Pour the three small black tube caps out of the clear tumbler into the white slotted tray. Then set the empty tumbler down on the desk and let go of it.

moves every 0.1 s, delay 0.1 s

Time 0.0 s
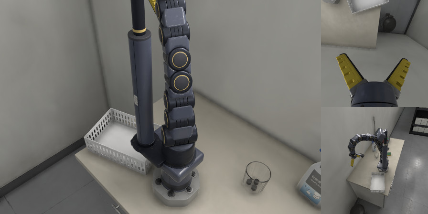C543 R487595469500600499429500571088e499546423

hold
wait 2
Re504500501
R502501499
R508507492497497500500
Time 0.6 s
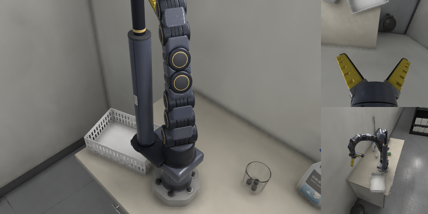C543 R487596469500600499429500571088e500546423

R518513484494494501500e519500494
R526520477492492502500e527502492
R531525472490490502500
R534528469489489501500
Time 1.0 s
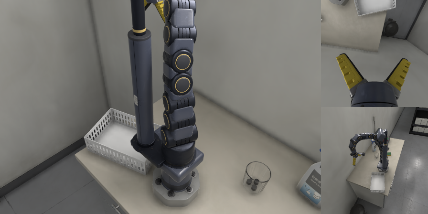C543 R496603462498599490423505563088e510547420

R534530470489489501500
R533529471490490502500
R532530472490491502500
R532531472490490501500
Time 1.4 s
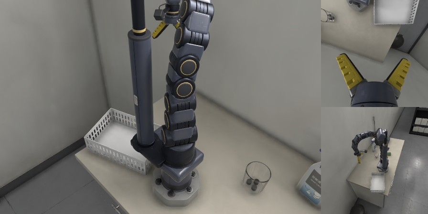C543 R511616449499597474413512549088e522551417

R532532472490490501500e527516498
R532532473491490501500
R531532473491490501500
R531533472490491501500
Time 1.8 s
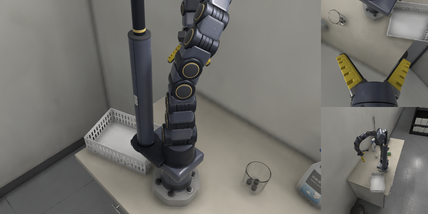C543 R525630437502592461407516532088e533558417

R531534473490491502500
R531534474490490502500
R530534473490489501500
R529535473489489501500
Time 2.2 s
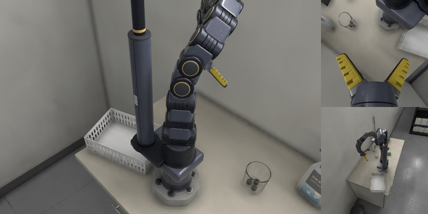C543 R539645425507585447403517516088e542568420

R530536474489489502500e519528514
R530536474489489502500e519530516
R528536475489489501500e515531519
R527536475488488501500
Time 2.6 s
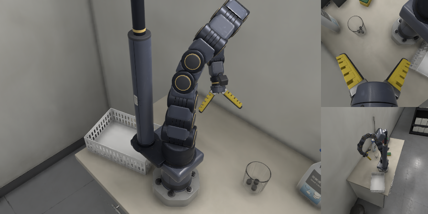C543 R552662413514575435401516496088e550581427

R526536476488487502500
R524534477488487502500
R521531479487486502500
R517528483488486502500
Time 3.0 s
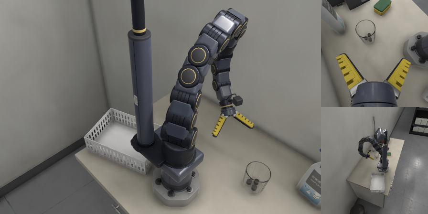C543 R563677403526562426404510475088e553600439

R513524485488487502500
R508518490490489502500
R505512494492492501500
R503506497496495500500
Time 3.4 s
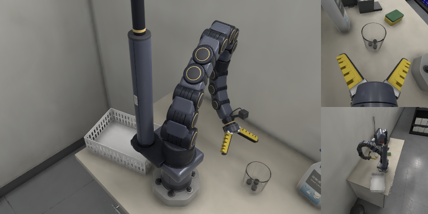C543 R568686397537551423409502458088e551613446

hold
R500500500500500500500
hold
R500501498
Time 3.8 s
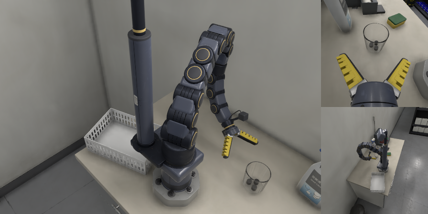C543 R569688396540549422411500454088e550616448

R503508491498500499500
R508517483496500498500
R513525474495500498500
R516529467494500497500e519548493
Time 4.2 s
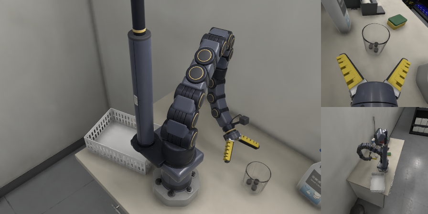C543 R572693391541544420411500454088e553628448

R514525469494500497500
R511519475495500498500
R509512482497500498500
R506507489
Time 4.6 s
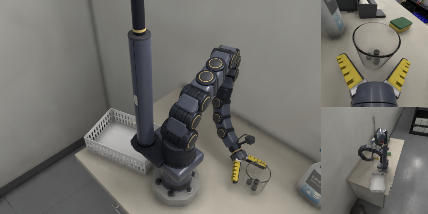C543 R578703378542536417411499455088e560643443

R503504494499499499500
R501502497
hold
hold
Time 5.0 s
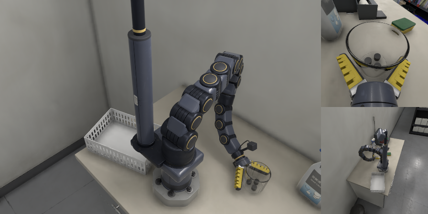C543 R579705376543534417411500454088e561645442

R500500500500500500460
R500500500500500500460
R500500499500500500460
R500500499500500500490
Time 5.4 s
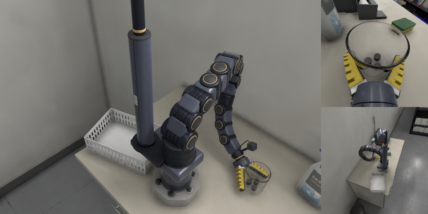C543 R579705376543534417411500454069e561645442

R500499500500500500490
R500499500500500500490
hold
R500500500
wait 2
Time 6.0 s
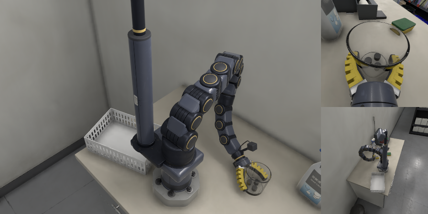C543 R579705376543534417411500454067e561645442

hold
R500490501
R499479503
R496466510499501500500
R493457519499502499500
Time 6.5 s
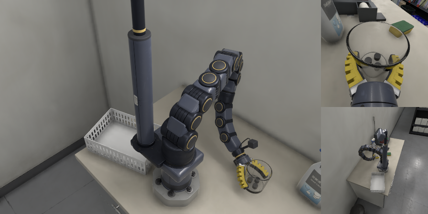C543 R579698377543534417411500454067e559636444

R488458527500504497500
R484463533502505494500e487455506
R480470538504506489500e481463509
R476475541504507486500e476472514
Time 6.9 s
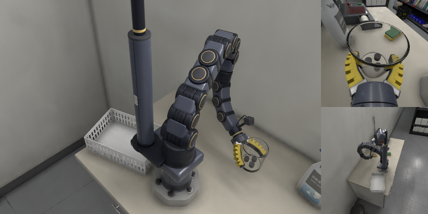C543 R572681390541533415409507459067e552616447

R472480542504507486500
R470484542505507486500
R467487540505507486500
R464490538504506487500
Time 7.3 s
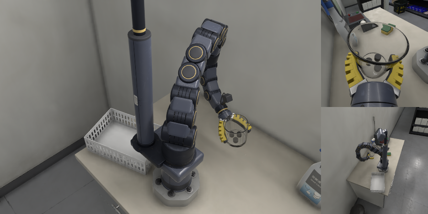C543 R560673408539532413409530470067e538608454

R460493536504506488500
R458495533504506488500
R455496529504505488500
R453499526504505489500
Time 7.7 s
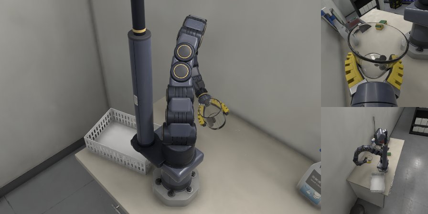C543 R542670423537530412414547480067e520606462

R450500521503505489500
R450501516503505490500
R456502510502504492500
R466502507502503494500
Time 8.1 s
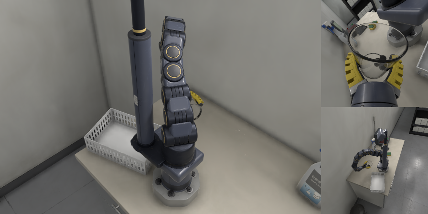C543 R520670431535530411421560488067e502608465

R481501503
hold
R500500500500500499500
hold
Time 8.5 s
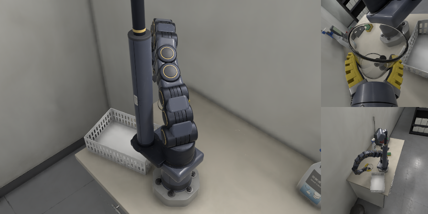C543 R513670432535530411423563491067e498609465

R498500500500501499500
R489500499501503496500
R478500497502505492500
R469499495504507488500
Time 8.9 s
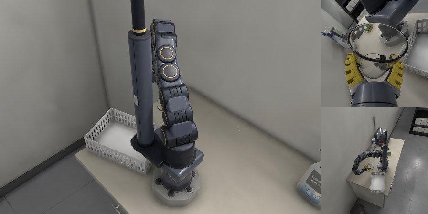C543 R510670432534529410426567494067e494609465

R465499493504508485500
R466501492504509484500
R469503492504510484500
R473506492504510484500
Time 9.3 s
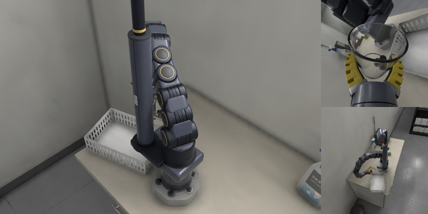C543 R495671428529528408443582507067e485611463

R476508492504509484500
R479509492503509484500
R481510492503510484500
R484510493503509484500
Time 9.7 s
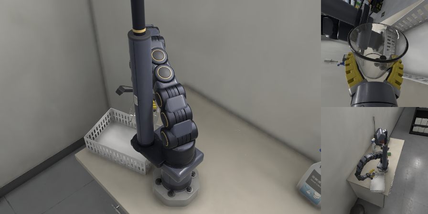C543 R485674425523526406467593518067e480615463

R487510494503509483500
R491509495502509483500
R493507495502509483500
R494505496502509484500
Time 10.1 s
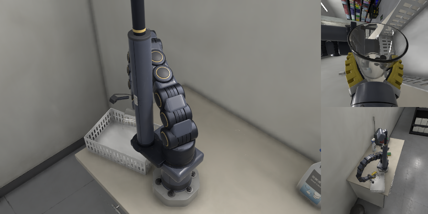C543 R480679422516525405495597524067e479619463

R494503497501509484500
R493502498501507483500
R492500499501506482500
R492498500501505482500
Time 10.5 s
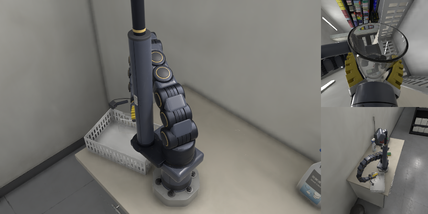C543 R477680420511524404523594526067e478621463

R492496500501505482500
R492495500501504483500
R493495501501504485500
R494496501501503488500
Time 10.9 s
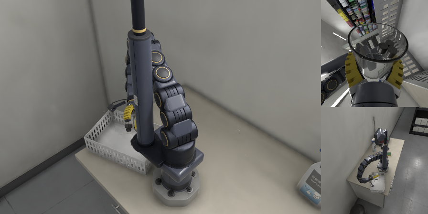C543 R474679420511523403546585525067e476621463

R495497500501502490500
hold
R499499500
R500499500500500500500
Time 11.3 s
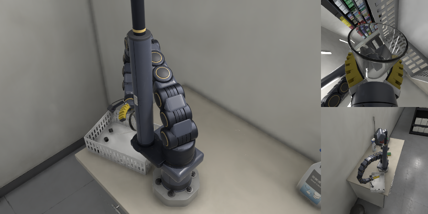C543 R472678421511523403559577525067e475620462

hold
hold
hold
hold
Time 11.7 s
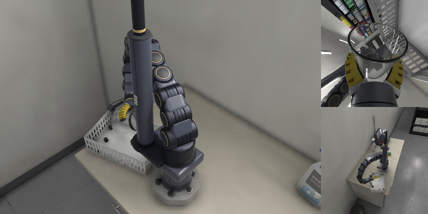C543 R472678421511523403559577525067e475620462

hold
R500497500500499504500
R500494500499498509500
R500491500499497514500
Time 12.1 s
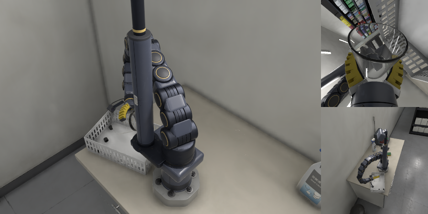C543 R472677421511523403557578525067e475619462

R500490501498496517500e506492498
R501491501498496517500
R504493501498496517500
R508494504498495517500
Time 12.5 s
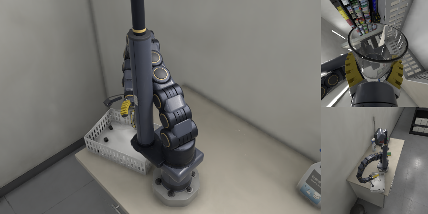C543 R472673421511523403532591525067e477615461

R512495507499494517500
R517496508499493517500
R522497509498493517500
R525498510498493517500
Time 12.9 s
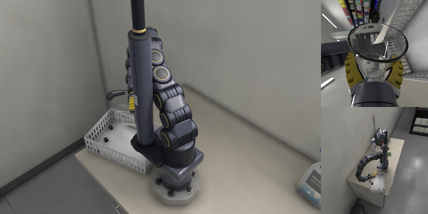C543 R478671424514524404505597524067e482614463

R528499511499493517500
R532500510498493516500
R535500509498493516500
R537500507498493517500
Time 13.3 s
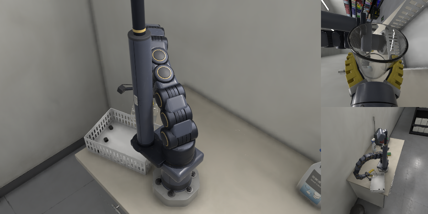C543 R491671428517524405478595520067e491613465

R539500504498493517500
R542500501497493516500
R543499499497493516500
R544499494497493516500
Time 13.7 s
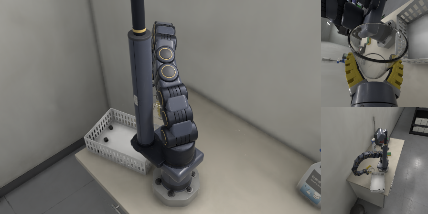C543 R509671430521525405453587513067e504612466

R545500490497493516500
R545501485497493516500
R545503481497493517500
R544506477497492516500
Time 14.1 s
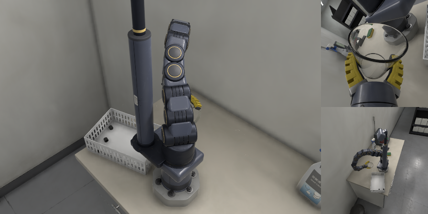C543 R527672426523526406434575504067e516611465

R543509473497492516500
R541511471496493515500
R539514468496493515500
R537515466497493514500
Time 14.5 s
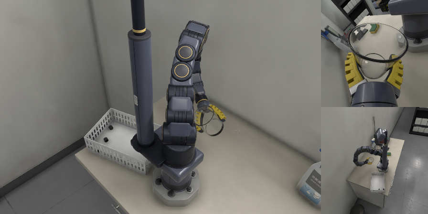C543 R546676415527527408417556492067e532613460

R535516465497493514500
R533518464496493515500
R531519462495493515500
R528520462496493515500
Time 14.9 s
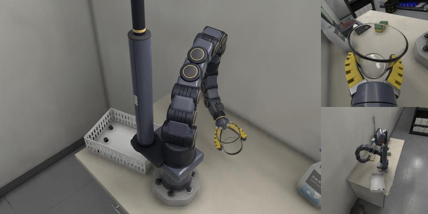C543 R563684397531528409408532479067e551624452

R527520464496493515500
R523521467495492515500
R519521470495492515500
R515521477497494510500
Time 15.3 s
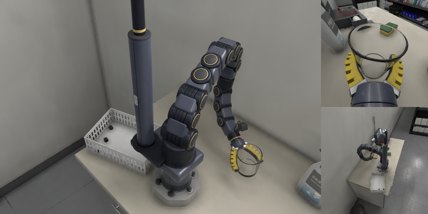C543 R575693382534529410406508467067e562635444

R511520483499496505500
R506518491500498502500
R502515497
R500511500
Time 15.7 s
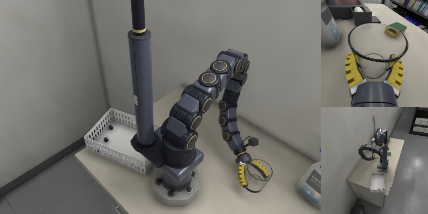C543 R579702376536530411407500463067e566644441

R500507501
hold
R500501500
hold
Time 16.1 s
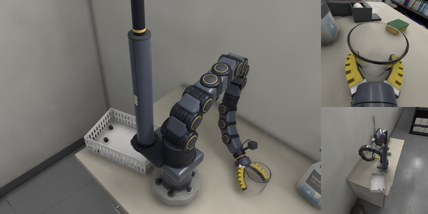C543 R579704376536530412407500462067e566645441

hold
R500500500
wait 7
R500500500500500500515
hold
hold
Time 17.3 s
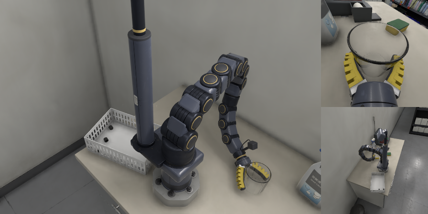C543 R579704376536530412407500463086e566645441

hold
R499499502501500500500
R497497508504500501500
R495493515507500503500
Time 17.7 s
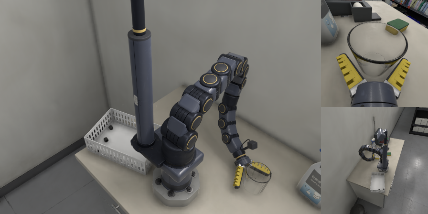C543 R578704377536533412407500462088e565643442

R491486523510500504500
R488479529512500505500
R488474530512500505500
R489471529511500505500
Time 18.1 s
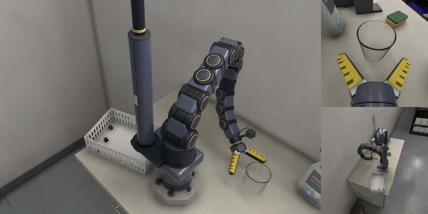C543 R574697387533547419407500462088e560630445

R489469527510500504500
R490469525509500504500
R492474520507500503500
R494481514505501502500
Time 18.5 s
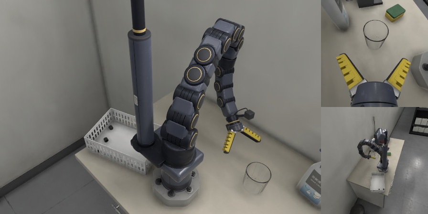C543 R569682400530562428408500462088e554602440

R497490507
hold
R500500500500500500500
hold
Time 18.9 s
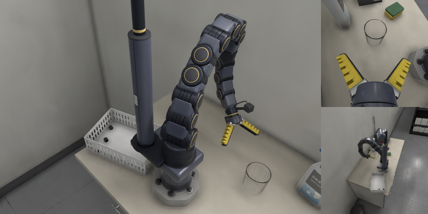C543 R568680402529564428407500462088e554599438

hold
hold
hold
hold
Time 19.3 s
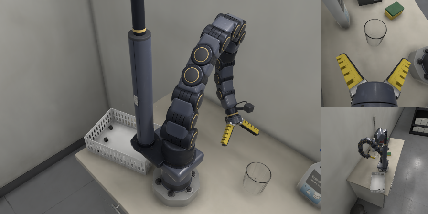C543 R568680402529564429407500462088e554599438

hold
hold
hold
hold
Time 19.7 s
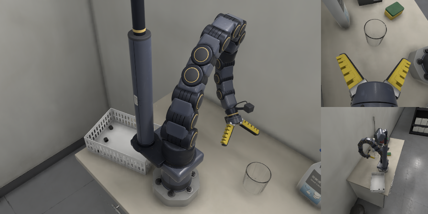C543 R568680402529564429407500462088e554599438

done
